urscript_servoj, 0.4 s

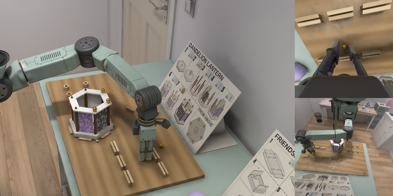R joints 12 103 93 83 77 89 -68, 563 -470 60, 0 1 -100, 46 89 0, 26. Torso joints 607. Base. Camera -122 -1272 1054, 53 62 -58, 78 -62 5
servoj([0.2158, 1.8001, 1.6226, 1.4537, 1.3353, 1.5524, -1.1845])
rq_move(200)
set_torso([0.607])
set_base([0.000, 0.000, 0.0000])

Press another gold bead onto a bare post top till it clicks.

servoj([0.2118, 1.7763, 1.6441, 1.4669, 1.3567, 1.5242, -1.1895])
